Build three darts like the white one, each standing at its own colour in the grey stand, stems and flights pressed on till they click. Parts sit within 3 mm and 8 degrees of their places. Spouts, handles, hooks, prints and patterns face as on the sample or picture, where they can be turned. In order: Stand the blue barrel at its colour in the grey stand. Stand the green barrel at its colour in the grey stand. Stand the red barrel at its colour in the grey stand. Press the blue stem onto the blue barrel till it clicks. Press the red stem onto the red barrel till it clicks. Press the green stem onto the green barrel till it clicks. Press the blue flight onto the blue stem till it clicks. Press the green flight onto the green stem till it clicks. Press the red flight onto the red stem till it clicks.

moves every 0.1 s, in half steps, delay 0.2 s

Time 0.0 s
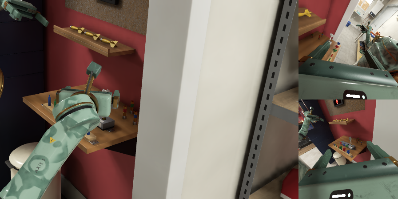C523 R472588463500517599600500500110e431630377 L402571578567524430438466429110e314603594

hold
B500497500
B498489500
R501500498 L501498498 B497478500
B495468500
B494459500
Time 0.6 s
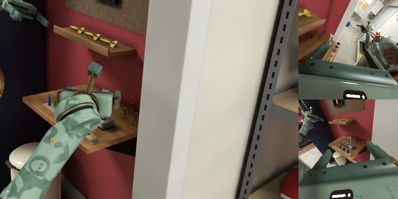C523 R475588458500517598600500500110e433630373 L405571573567524430438466429110e316603590

B493453500
B493448500
B492446500
B492447499
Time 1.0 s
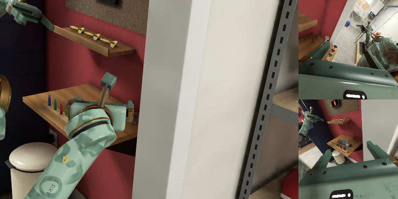C523 R484588442500517598600500500110e443630356 L414571558567524430438466429110e326603573

B493451499
B494456500
B495464500
B496474500
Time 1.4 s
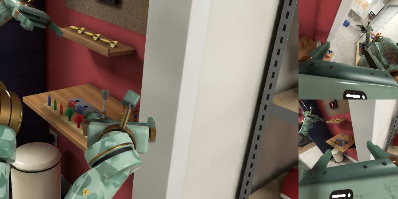C523 R495588424501517599600500499110e454630338 L426571539567525430438466429110e337603555

B498485500
hold
hold
hold
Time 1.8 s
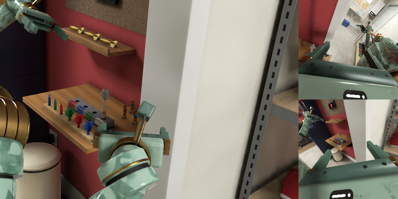C523 R499588417500517599600500500110e458630332 L430571533567525430438466429110e341603549

hold
hold
hold
hold
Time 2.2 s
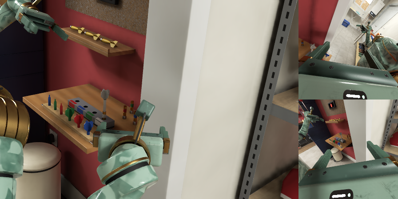C523 R499588418501517599600500499110e458630332 L429571533567524429438466429110e341603549

L519512502503496503479
L542526504505490509460
L563542507509482515462
L575550508511476520472
L577550509513474524500
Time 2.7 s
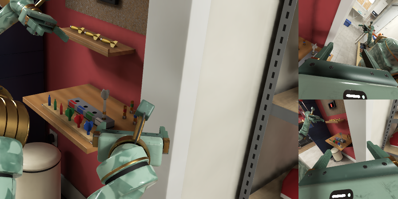C523 R499588418501517599600500499110e458630332 L435575534569529433443465426067e345603550

L571546508513472524479
L564544509514470522500
L560542508514472522500
L558540509513472524500
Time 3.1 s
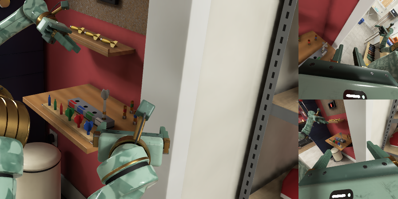C523 R499588418501517599600500499110e458630332 L451585536573546450464464414025e353601553

L558540509513470524500
L558540509515470525500
L553540509515472525500
L554540511515472525500
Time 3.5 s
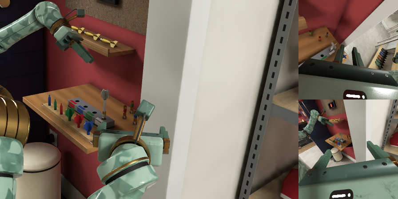C523 R499588418501517599600500499110e458630332 L463594538572562470488468406025e364597554

L554542511513472524500
L553546513514472522500
L552548517514472522500
L553552520515470525500
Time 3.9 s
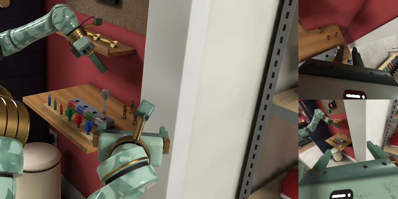C523 R499588418501517599600500499110e458630332 L475603540564576490511477403025e378594554

L554556522515472525500
L558564527513472524500e577478476
L557568528512474521500e573470474
L546556525511482514500e557478476
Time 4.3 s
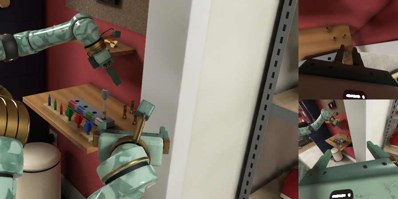C523 R499588418501517599600500499110e458630332 L488616545547587511536492407025e394590550

L531538519507490508500e537488482
L513518510
L503506503500498500500
hold
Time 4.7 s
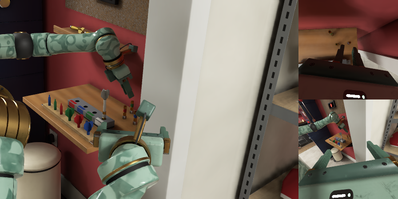C523 R499588418501517599600500499110e458630332 L495625549539590519544500410025e402586546

hold
hold
L504512500
L512528499
L519546498
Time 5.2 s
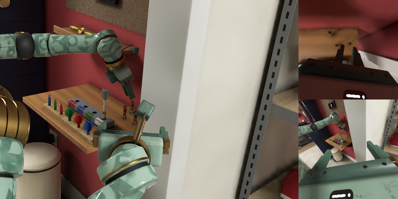C523 R499588418501517599600500499110e458630332 L495625549539590519545500411025e402587546

L520550496498500499500
L516542499
L510528498
L505514498
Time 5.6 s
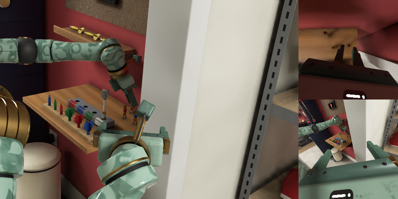C523 R499588418501517599600500499110e458630332 L499636549539590518545499411025e406592543

L501504498
hold
hold
hold
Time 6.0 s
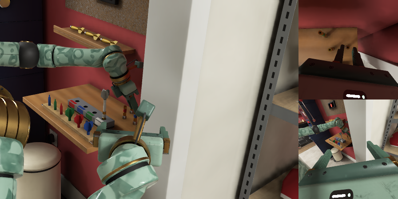C523 R499588418500517599600500499110e458630332 L500638549540590519545499411025e406593543

hold
hold
L498496499
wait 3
L504516502500498500500
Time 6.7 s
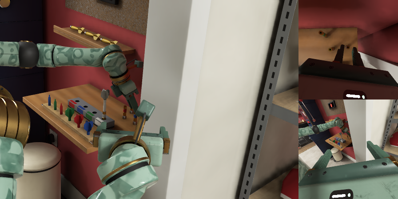C523 R499588418501517599600500499110e458630332 L500637549540590519545499411025e406593543

L507532503e508502493
L507534503498498499500e508502493
L505522504500498500495e504506495
L501516503e503508497
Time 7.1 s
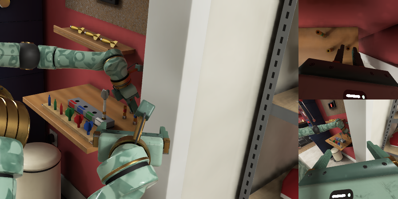C523 R499588418500517599600500499110e458629332 L501642550539590519546498411025e407593542

L502508501500500500500
L502500501
hold
hold
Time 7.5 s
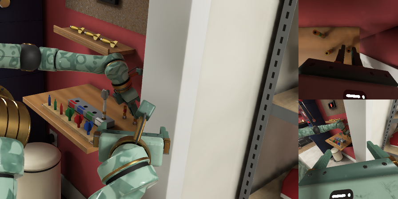C523 R499588418501517599600500499110e458630332 L502645550539590519546498411020e408594541

L500500500500500500480
hold
hold
L499498497
hold
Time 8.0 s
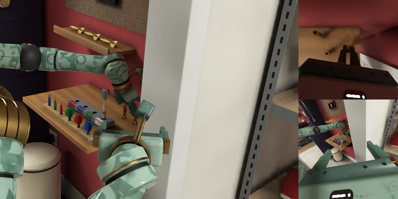C523 R499588418501517599600500499110e458630332 L502645550539590519546498411011e408594541

hold
hold
L497478501
L490454502
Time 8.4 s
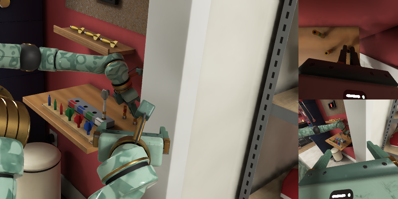C523 R499588418501517599600500499110e458630332 L502645550539590519546498411011e408594541

L472432503
L454424503
L436424506
L424432507
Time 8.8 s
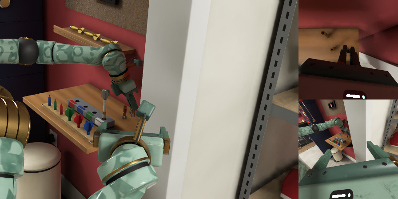C523 R499588418500517599600500500110e458630332 L497632550540590519546499411011e403588546

L414442511
L407452515
L403468520
L402482526
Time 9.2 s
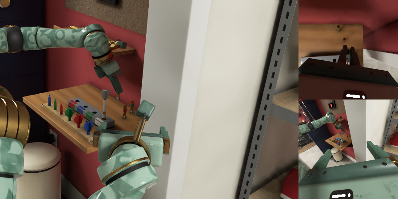C523 R499588418500517599600500500110e458630332 L477619553540590519546499411011e387582554

L410502534
L419522538
L434544538
L449558536
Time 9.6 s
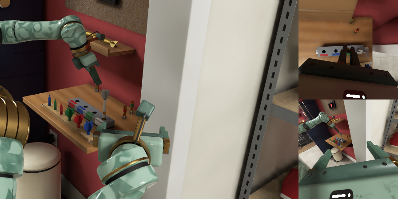C523 R499588418500517599600500500110e458630332 L461620559539590519546499411011e368582557

L468562527
L484556517
L494542508
L497526501
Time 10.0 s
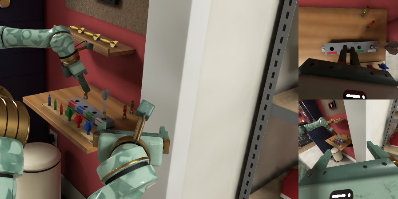C523 R499588418501517599600500499110e458630332 L454632565539590519546498411011e360587557

L498510499500500500500
hold
L500500500
hold
